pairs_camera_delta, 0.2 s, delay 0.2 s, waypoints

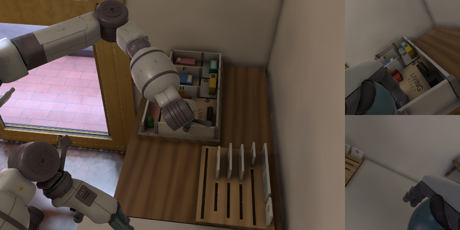R -166 272 858, 0 72 69, 93 26 -27, 119, tips 21 -14 152, 30 130 154, 6 130 155. L 55 39 1366, 1 59 81, -12 80 -59, 4, tips 22 -44 153, 30 -69 155, 5 -69 155. Base. Camera 1042, 0 -72 -70

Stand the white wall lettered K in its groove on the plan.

R: position x=+1 y=+0 z=+0 rotation rx=-0.1 ry=-0.3 rz=-0.1 | L: position x=+1 y=-4 z=-5 rotation rx=+0.0 ry=-0.1 rz=+0.0 grip=+4 thumb thumb_x=+0 thumb_y=+3 thumb_z=-1 index index_x=+0 index_y=-4 index_z=+0 middle middle_x=+0 middle_y=-4 middle_z=+0 | base forward=+0 left=+0 turn_left=+0.0
